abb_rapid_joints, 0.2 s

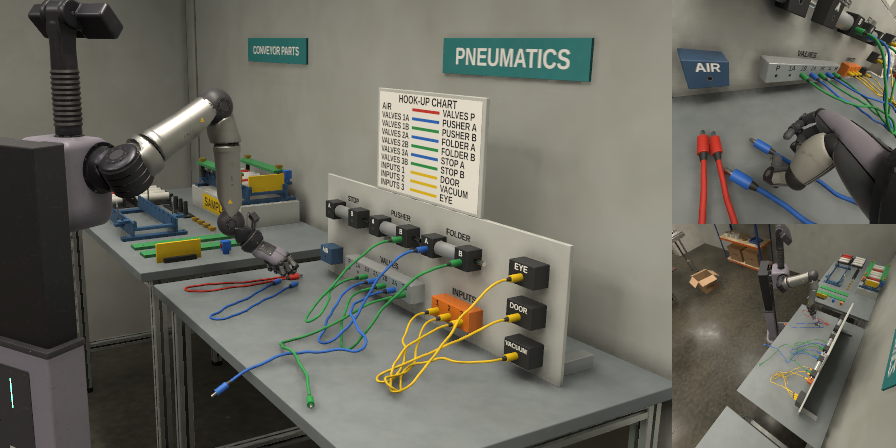R joints 125 13 -15 125 32 44 50, 423 -354 893, 50 1 -87, 2 -100 0, 15, tips 14 20 90, 14 59 91, 6 36 62, -8 33 56. Torso joints 825. Base. Camera -1214 -1454 1488, 84 49 -23, 50 -87 1
MoveAbsJ [125.1,12.6,-14.7,125.3,32.0,44.2,50.5], vmax, fine, tool0;
g_MoveTo 15.3;
Set_thumb [13.6,19.9,90.2];
Set_index [14.1,59.2,91.1];
Set_middle [5.6,36.3,62.2];
Set_ring [-8.2,33.3,55.6];
Set_torso [825.4];
Set_base [0.0,0.0,0.0];

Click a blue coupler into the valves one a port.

MoveAbsJ [121.2,13.2,-14.2,119.7,32.6,42.4,49.7], vmax, fine, tool0;
g_MoveTo 15.4;
Set_thumb [13.6,19.8,90.3];
Set_index [14.1,59.7,91.3];
Set_middle [5.6,36.3,62.4];
Set_ring [-8.2,34.1,54.8];
Set_base [-0.1,-0.1,0.0];
